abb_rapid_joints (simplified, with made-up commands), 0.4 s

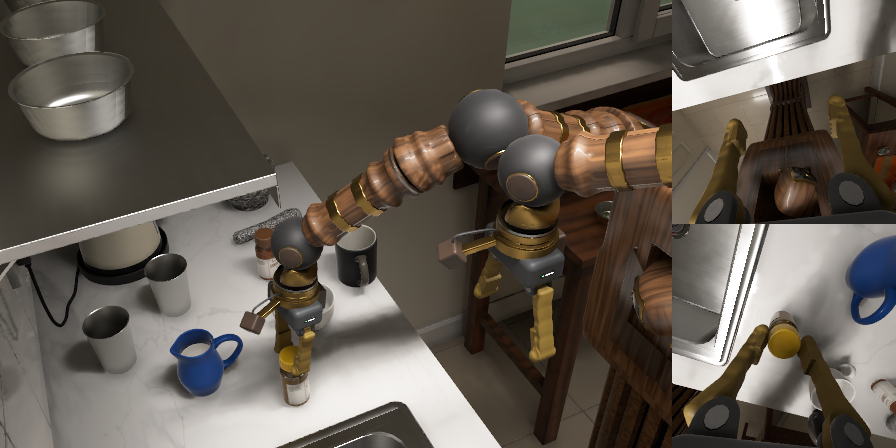R joints 123 -11 -25 83 44 -44 -44, 569 -295 104, 13 2 -99, 15 -99 0, 38. L joints 155 -7 51 93 -17 -66 57, 360 -55 308, 0 1 -100, 0 -100 -1, 100. Torso joints 482. Camera 763 413 924, -29 -73 -62, -91 40 -5
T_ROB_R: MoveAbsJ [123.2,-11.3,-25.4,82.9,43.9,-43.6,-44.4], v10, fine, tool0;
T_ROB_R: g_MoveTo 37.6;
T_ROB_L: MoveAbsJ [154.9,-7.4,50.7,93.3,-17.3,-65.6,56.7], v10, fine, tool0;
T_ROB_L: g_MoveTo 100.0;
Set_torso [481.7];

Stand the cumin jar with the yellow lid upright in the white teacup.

T_ROB_R: MoveAbsJ [125.0,-11.5,-25.6,83.6,43.5,-44.6,-44.2], v20, fine, tool0;
T_ROB_R: g_MoveTo 0.0;
T_ROB_L: MoveAbsJ [155.0,-7.4,50.7,93.4,-17.3,-65.5,56.7], v10, fine, tool0;
